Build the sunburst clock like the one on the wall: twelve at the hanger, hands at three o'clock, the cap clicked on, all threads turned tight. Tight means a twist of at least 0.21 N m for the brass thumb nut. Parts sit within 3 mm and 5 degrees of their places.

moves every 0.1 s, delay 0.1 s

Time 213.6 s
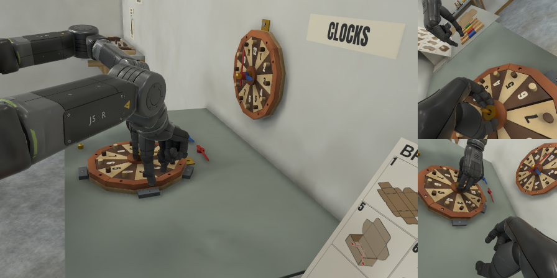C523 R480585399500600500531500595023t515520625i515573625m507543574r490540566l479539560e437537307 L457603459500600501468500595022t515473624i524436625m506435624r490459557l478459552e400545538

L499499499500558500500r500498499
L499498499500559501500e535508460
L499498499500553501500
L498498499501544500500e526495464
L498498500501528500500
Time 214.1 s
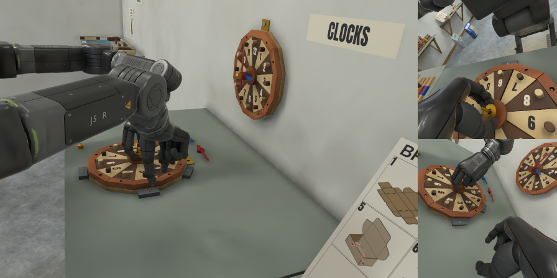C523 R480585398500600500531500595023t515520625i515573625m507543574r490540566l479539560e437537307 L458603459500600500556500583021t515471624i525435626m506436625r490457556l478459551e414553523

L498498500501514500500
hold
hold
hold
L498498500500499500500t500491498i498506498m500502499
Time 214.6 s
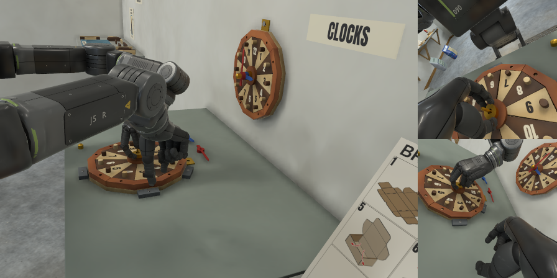C523 R480585398500600500531500595023t515520625i515573625m507543574r490540566l479539560e437537307 L458603459501600500575500566021t515471624i525435626m506436625r490457556l478459551e418552518

L498498500500498500500t500498500i500501500m500501500
Lt500501500i500499500m500499500
L499499501t500501500i500498500m500498500
Lt500501500i500497500m500497500
L499499502500498500500t500502500i500497500m500497500
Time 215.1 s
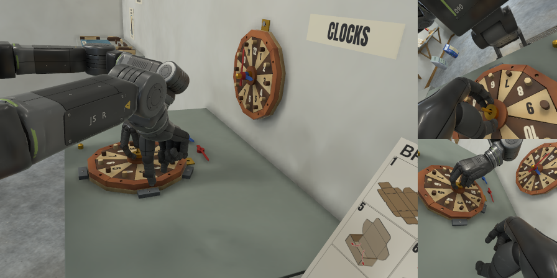C523 R480585398500600500531500595023t515520625i515573625m507543574r490540566l479539560e437537307 L458603459500600500574500567025t515474625i525433626m506434625r490457556l478459551e417553518

L498499501500489500500t500504500i500495500m500496500r500501502l500501501e496497508
L498499501500477500500r500504504l501502505
L499500502501461500500i499498500m500497501r500501505
L499499502500449500500r500501503l501502504e471495537
L499499501500443500500r499499505l500500504
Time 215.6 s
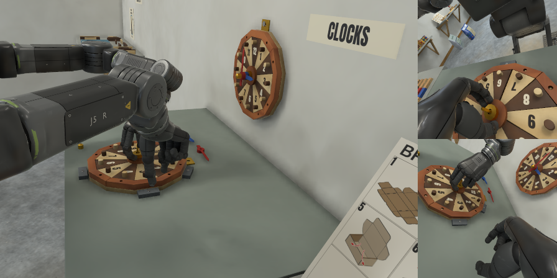C523 R480585398500600500531500595023t515520625i515573625m507543574r490540566l479539560e437537307 L458603459500600501543499590034t515477625i524428626m506429625r490459560l479461555e413552524

L498498501499443499500
L498499500499449499500l500500503e474473523
L499499500499455499500r500500502
L499499500500460500500
L499499500500462500500
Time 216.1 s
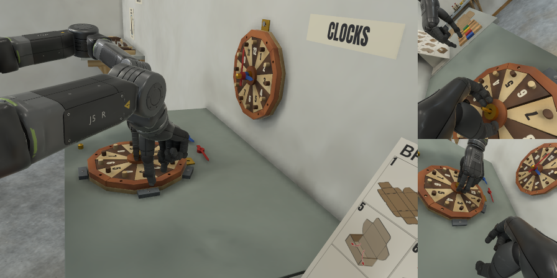C523 R480585398500600500531500595023t515520625i515573625m507543574r490540566l479539560e437537307 L458603459500600501458499591034t515478625i524428626m506429626r490459565l478461559e399542538

L498499500500464500500r500501501
L498499500499464500500e499495500
L498499500500461500500e504515501
L500499501500456500500
L501499501500452499500
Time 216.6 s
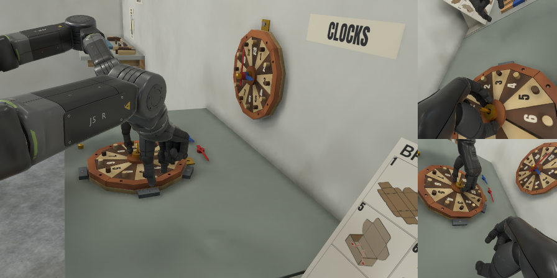C523 R480585398500600500531500595023t515520625i515573625m507543574r490540566l479539560e437537307 L457603459499600501412499547034t515478625i524428626m506429626r490460566l478461559e398536538

L501499500500447499500e528499473
L500499500500444500500
L499498500500441500500e536498457
L499499501501441500500
L499499501501441500500e531502453
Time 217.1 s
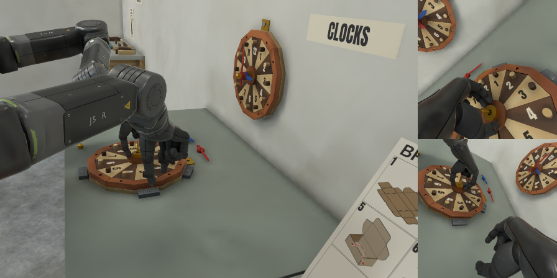C523 R480585398500600500531500595023t515520625i515573625m507543574r490540566l479539560e437537307 L457603459500600499409500458034t515478625i524428626m506429626r490460566l478461559e411538526

L499500501501445501500e525495454
L498499500501453501500e517483460
L498499500501465501500e510478468
L498498501500482500500
hold
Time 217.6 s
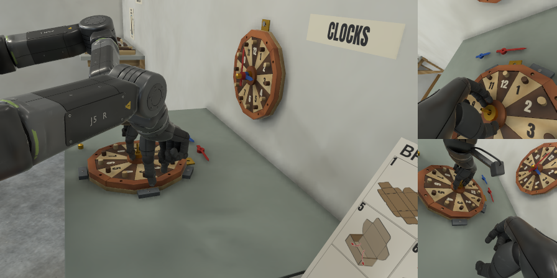C523 R480585398500600500531500595023t515520625i515573625m507543574r490540566l479539560e437537307 L458603459500600500466500406034t515478625i524428626m506429626r490460566l478461559e422533506

hold
L499499501500500500500
Lt500497500i500503500m500503500
L499499499500501500500t500494500i500506500m500506500
L499499499500502500500i500506500
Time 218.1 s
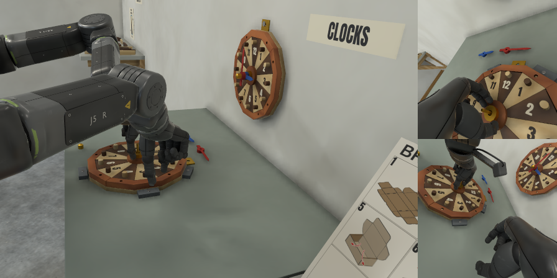C523 R480585398500600500531500595023t515520625i515573625m507543574r490540566l479539560e437537307 L457603459500600500468500405032t515476625i524430626m506430626r490460566l478461559e422532505

Lt500495500i500507500m500506500
L499500500500501500500t500500499i500507500m500501500
L499500500500509500500t500497499i500502499m500502499
L499500500500521500500t501491498i499503499m500505498r500500499l501500499
L499499500500536500500t501486497i499505498m500507497r500500497l501500497
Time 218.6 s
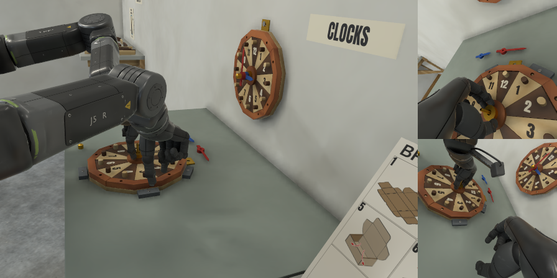C523 R480585398500600500531500595023t515520625i515573625m507543574r490540566l479539560e437537307 L458603459500600500459500409023t515473624i524436626m506434626r490460566l478461559e422532505

L498499501500548500500t501489498i499505499m500506498e482490531
L498499501500555499500m500506498r500500497
L499499501499558499500t499489497i499505498r500500497l501499497e471494544
L499499501499559500500t499488497i499506498m500507498
L499499501500558500500t499486496i499506498m500507497r500500497e466501542
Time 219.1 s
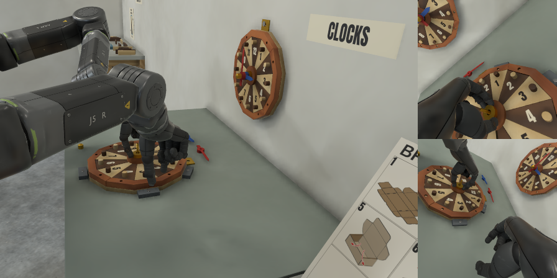C523 R480585398500600500531500595023t515520625i515573625m507543574r490540566l479539560e437537307 L457603458500600500404500472021t516472624i524437625m506435626r490460561l479461555e412529521

L499499501500553500500t499485496r500499497l500500498
L499499501499547500500l500500498e477491519
L499499501499542500500t498486496i499507498r500499497
L500499501499537500500l500499499
L500498501499533500500
